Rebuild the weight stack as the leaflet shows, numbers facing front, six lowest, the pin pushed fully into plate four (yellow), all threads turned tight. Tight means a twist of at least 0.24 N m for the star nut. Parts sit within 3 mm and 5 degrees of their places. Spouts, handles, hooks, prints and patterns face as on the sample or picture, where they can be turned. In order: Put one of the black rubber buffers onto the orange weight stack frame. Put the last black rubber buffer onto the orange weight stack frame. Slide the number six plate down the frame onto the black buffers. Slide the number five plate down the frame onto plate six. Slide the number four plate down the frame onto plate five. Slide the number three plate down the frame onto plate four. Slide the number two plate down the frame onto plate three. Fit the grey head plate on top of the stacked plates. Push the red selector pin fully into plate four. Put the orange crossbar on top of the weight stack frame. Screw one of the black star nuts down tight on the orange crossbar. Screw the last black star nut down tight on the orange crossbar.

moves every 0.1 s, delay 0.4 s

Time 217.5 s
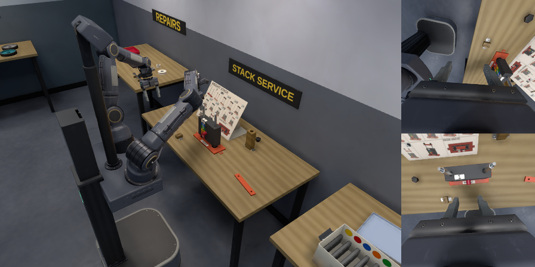C535 R498714626520597513555500417044e487655540 L423713651519595477577500563076e378617605

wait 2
B503501500
B510505500
B521510500
B532515499
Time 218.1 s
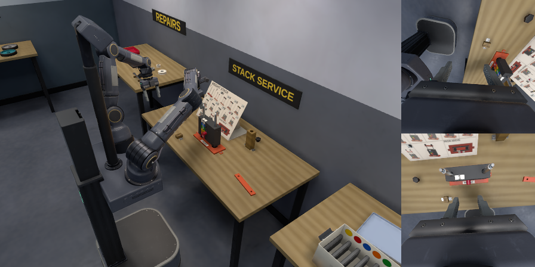C535 R498713626520597513555500417044e487655540 L423713651519595477577500563076e378617605

B542518499
B550522499
B557526499
B560528498
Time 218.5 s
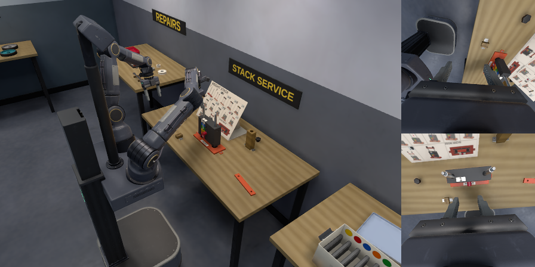C535 R500713630520597513555500417044e489655544 L425713654519596477577500563076e381617609

B561528498
B560527499
B559527499
B554524499
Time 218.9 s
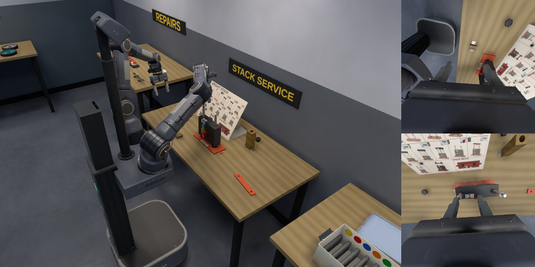C535 R514713651520597513555500416044e505655569 L439713676519596477578500563076e397617634

B546521499
B538517499
B528513499
B517508499
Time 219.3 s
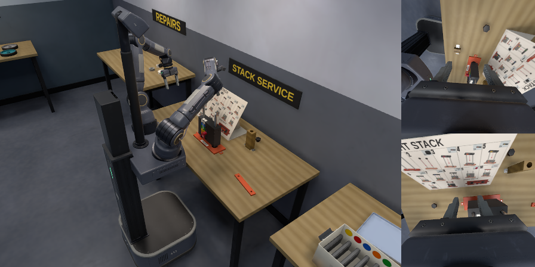C535 R527713672520597513555500416044e516655586 L453713697519595477578500563076e408617651

hold
hold
hold
hold
